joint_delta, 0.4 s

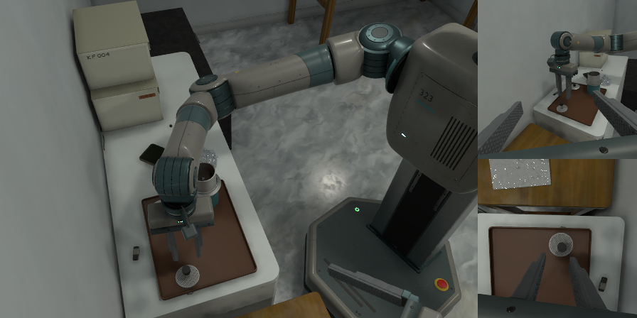R joints 74 30 -64 86 -106 102 -14, 695 -186 87, 5 5 -100, 90 -43 2, 42. L joints 46 33 -13 111 -86 76 -22, 623 120 295, 28 -91 -31, -96 -30 1, 128. Torso joints 551. Camera 862 230 913, -40 -52 -75, -80 60 1

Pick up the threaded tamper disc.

R536455442422516497452500 L500500500500501500500500
